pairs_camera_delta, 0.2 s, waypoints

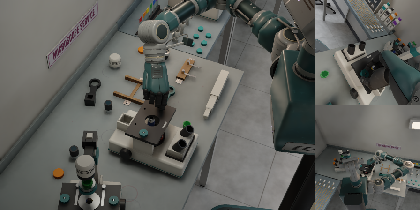R 8 -5 1415, -4 69 73, 12 72 -68, 9, tips 18 30 125, 17 63 125, 7 45 69, -10 42 62, -21 40 56. Base. Camera 1186, 5 -68 -73

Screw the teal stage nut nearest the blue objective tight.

position x=+1 y=-1 z=+0 rotation rx=+0.0 ry=+0.1 rz=+0.0 grip=+4 thumb thumb_x=+1 thumb_y=-3 thumb_z=+0 index index_x=-3 index_y=+4 index_z=+0 middle middle_x=+0 middle_y=+0 middle_z=+0 ring ring_x=+0 ring_y=+0 ring_z=+0 little little_x=+0 little_y=+0 little_z=+0 | base forward=+0 left=+0 turn_left=+0.0
